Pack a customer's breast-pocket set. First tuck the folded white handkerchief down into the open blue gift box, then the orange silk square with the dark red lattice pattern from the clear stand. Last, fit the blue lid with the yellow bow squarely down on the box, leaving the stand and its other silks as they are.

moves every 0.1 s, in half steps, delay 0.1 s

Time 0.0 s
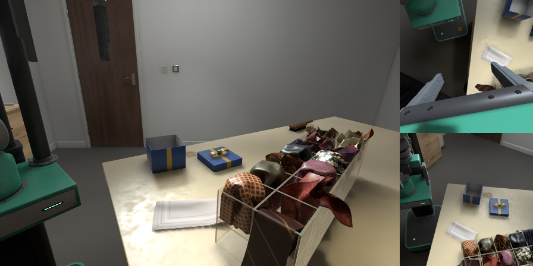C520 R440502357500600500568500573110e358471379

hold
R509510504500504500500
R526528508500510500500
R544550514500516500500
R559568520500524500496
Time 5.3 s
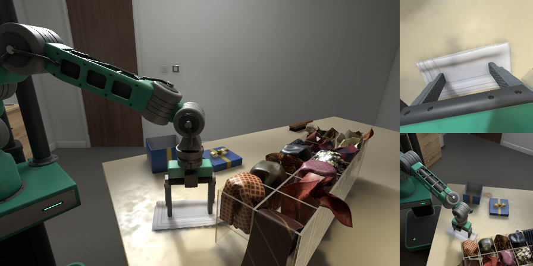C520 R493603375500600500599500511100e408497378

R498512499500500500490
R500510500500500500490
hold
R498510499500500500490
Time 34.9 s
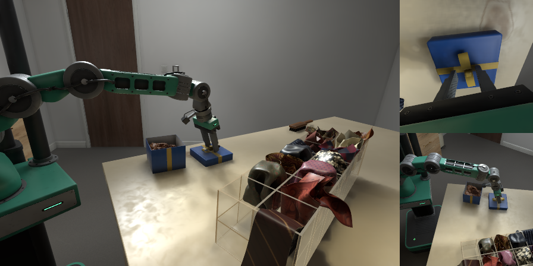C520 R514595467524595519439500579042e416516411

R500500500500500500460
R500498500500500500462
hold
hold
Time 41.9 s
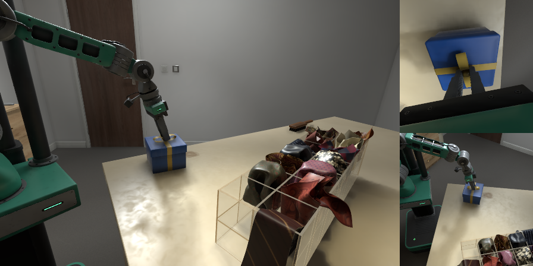C520 R466577451526596514450501587017e375479394

hold
hold
hold
hold
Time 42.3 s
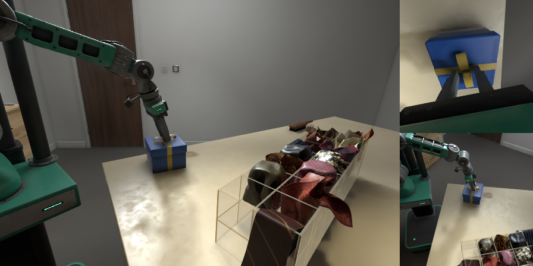C520 R466577451525596513450501587039e376479394

R500494500
R500478500
R500456500
R496432499
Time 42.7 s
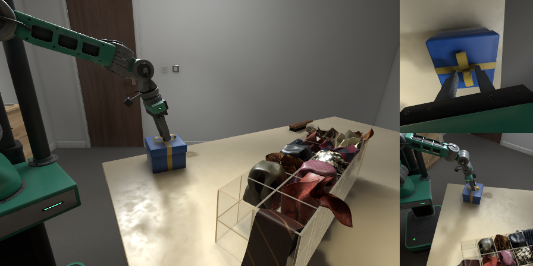C520 R466574451525596513450501587039e374479394

R494416498
R491416496
R493420495
R495438497
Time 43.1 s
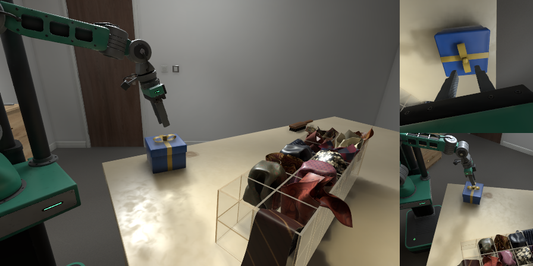C520 R465557450526596514450501587039e370476391

R497458498
R498480499
hold
hold
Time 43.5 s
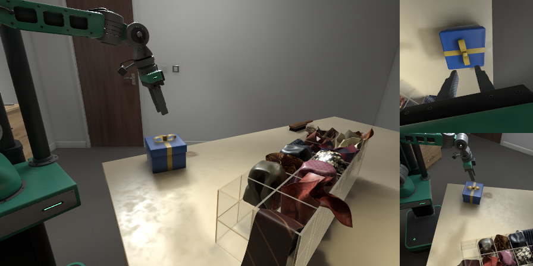C520 R464550450525596514450501587039e369475390

hold
hold
R500500500
hold
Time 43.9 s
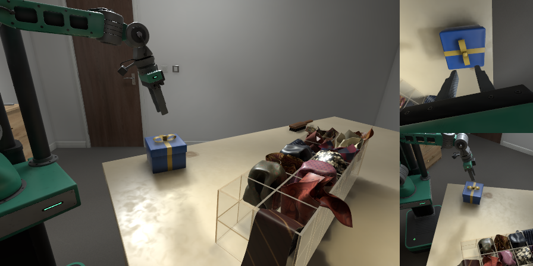C520 R464550450525596513450501587039e369475390

hold
hold
hold
hold
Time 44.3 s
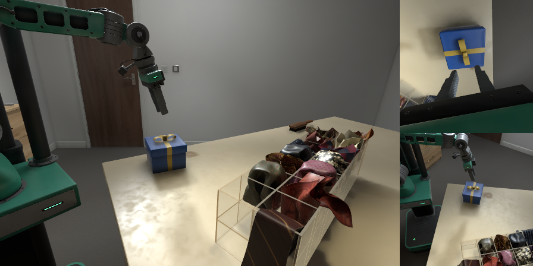C520 R464550450525596513450501587039e369475390

done
